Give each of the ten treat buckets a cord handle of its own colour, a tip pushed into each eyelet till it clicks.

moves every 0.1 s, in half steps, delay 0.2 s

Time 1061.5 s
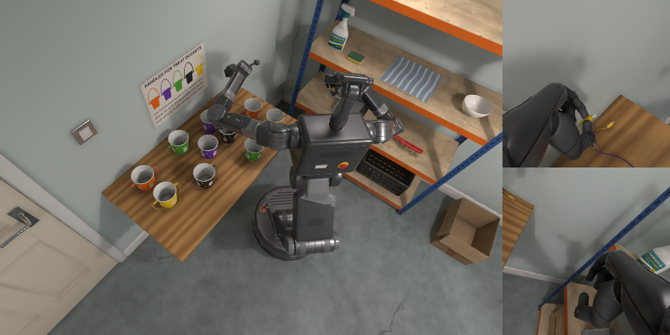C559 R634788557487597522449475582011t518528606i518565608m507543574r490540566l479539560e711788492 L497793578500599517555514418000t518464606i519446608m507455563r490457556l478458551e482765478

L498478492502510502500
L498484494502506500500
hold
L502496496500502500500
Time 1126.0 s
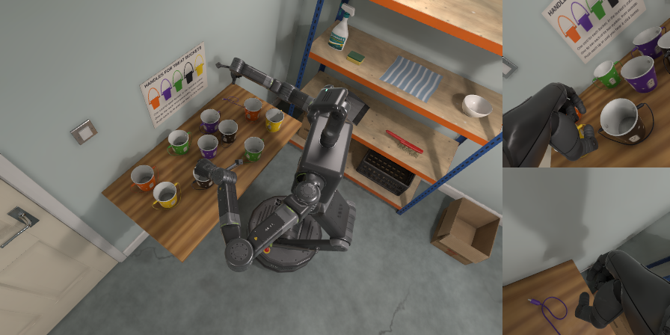C559 R489804582495600500505500600011t517529606i517565607m507544574r490540566l478539559e565776534 L467787409481597518571526434011t518471606i518435608m507457574r490460566l479461560e510745306

hold
hold
hold
hold
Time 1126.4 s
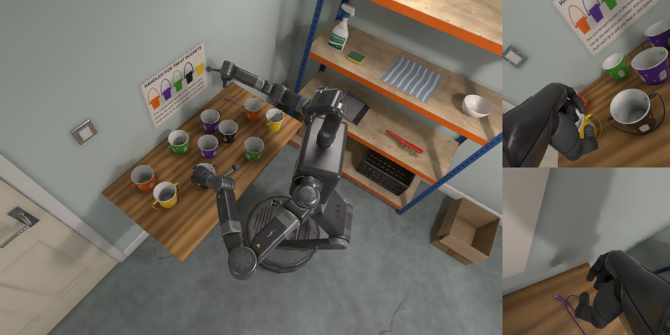C559 R484804578495600500502500600011t517529606i517565607m507544574r490540566l478539559e560776533 L466786405480596517573526437011t518471606i518435608m507457574r490460566l479461560e512745304

hold
hold
hold
hold
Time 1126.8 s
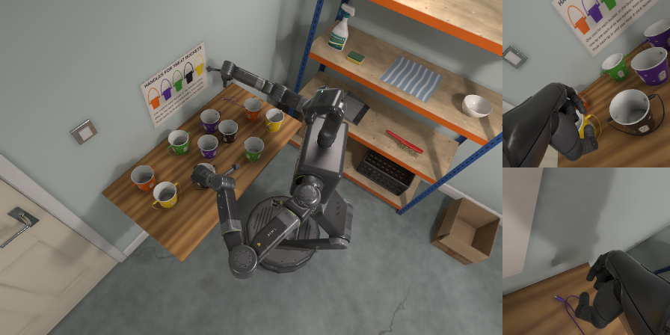C559 R483804578495600500502500600011t517529606i517565607m507544574r490540566l478539559e560776533 L465787405480597517573526436011t518471606i518435608m507457574r490460566l479461560e512745304

hold
hold
R502518500
R502542500500498500500
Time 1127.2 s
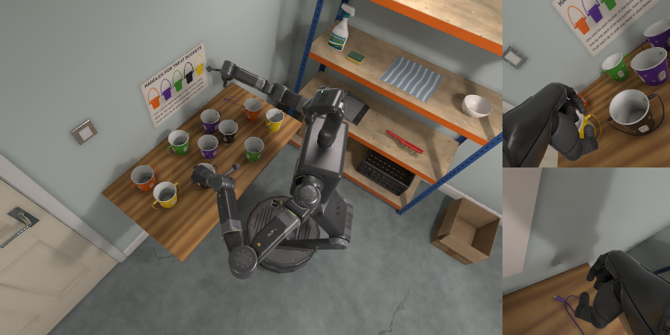C559 R484804578495600500502500600011t517529606i517565607m507544574r490540566l478539559e560776533 L466787405480597517573526436011t518471606i518435608m507457574r490460566l479461560e512745304

R502576500
R500594502500496500500
R502602502
R502596502
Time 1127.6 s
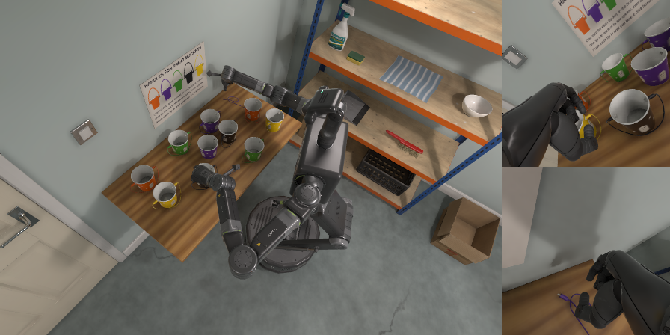C559 R483817579495600500500500600011t517529606i517565607m507544574r490540566l478539559e561781531 L466787405480597517573526436011t518471606i518435608m507457574r490460566l479461560e512745304

R502582498
R502564498
R502542498
R502526500
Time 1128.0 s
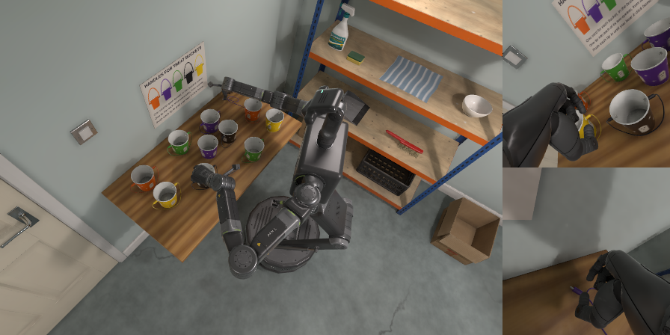C559 R484834579495600500500500600011t517529606i517565607m507544574r490540566l478539559e561786527 L466787405480597517573526436011t518471606i518435608m507457574r490460566l479461560e512745304

R502514500
R500510500
hold
hold
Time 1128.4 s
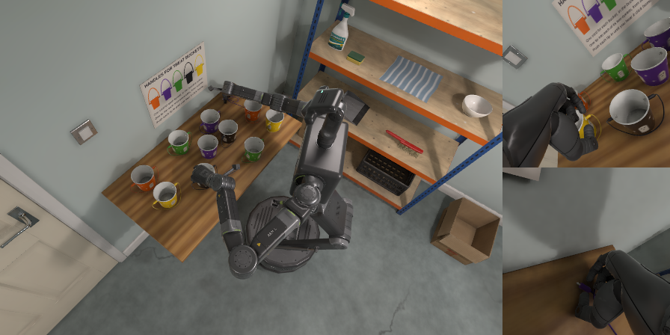C559 R484839579495600500500500600011t517529606i517565607m507544574r490540566l478539559e561787526 L466787405480597517573526436011t518471606i518435608m507457574r490460566l479461560e512745304

R502496498
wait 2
Rt501504500i501495500
R502498500500498500500
Rt500504500
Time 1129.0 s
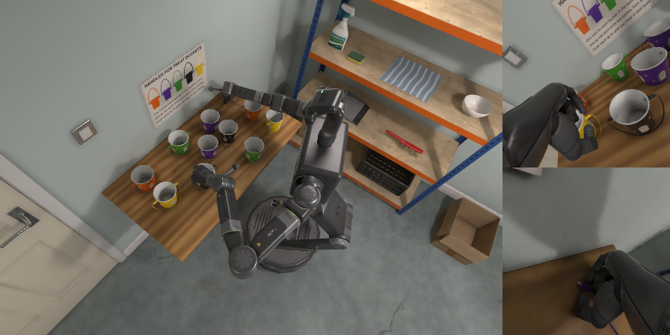C559 R484839579495600500500500600010t517529606i517565607m507544574r490540566l478539559e561787526 L466787405480597517573526436011t518471606i518435608m507457574r490460566l479461560e512745304

Ri500495500
Rt500502500
Rt500502500i500495500
Rt500503500i500495500
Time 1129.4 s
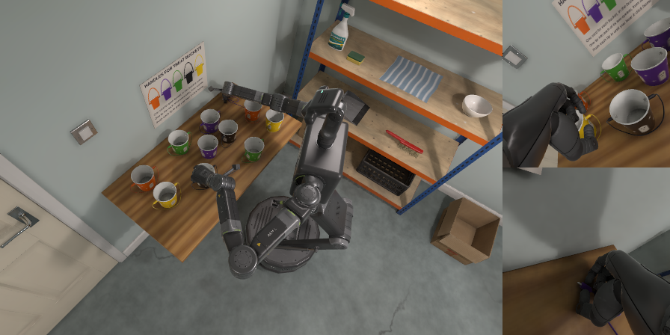C559 R484839579495600500499500600003t517533606i518559608m507544574r490540566l478539559e561787526 L466787405480597517573526436011t518471606i518435608m507457574r490460566l479461560e512745304

Rt500503500i501495500
Rt500499499i500499499
Rt501501498i501498497m500500498r500501498l501500499
Rt501502498i501497497m500500497r500500497l501500497
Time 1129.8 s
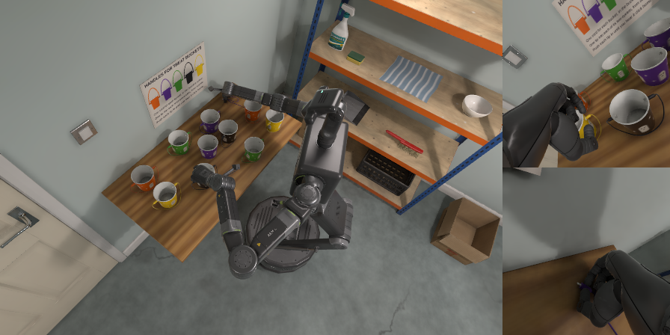C559 R484839579495600500499500600000t517535607i519555609m507544574r490540566l478539559e561787526 L466787405480597517573526436011t518471606i518435608m507457574r490460566l479461560e512745304

Rt500504499m500500497r500500497
Ri500497499m500500497r500500497
Rm500500497r500500497l500500498
Ri500496499m500500497r500500497l500500498
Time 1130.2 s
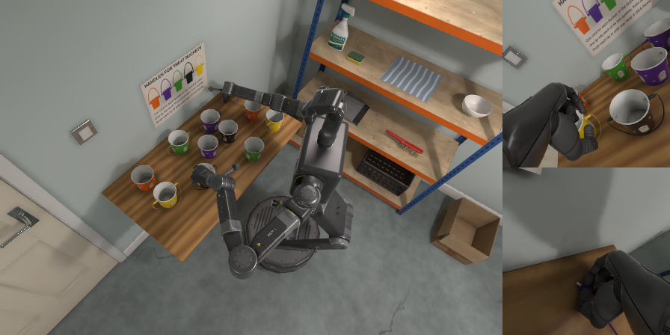C559 R484839579495600500499500600000t518535606i519555607m507544571r490540563l479540557e561787526 L466787405480597517573526436011t518471606i518435608m507457574r490460566l479461560e512745304

Rm500500497r500500497l500500498
Ri501496498m500500497r500501498l500501498
hold
R502498500t501504498m500501498r500501499l500501499
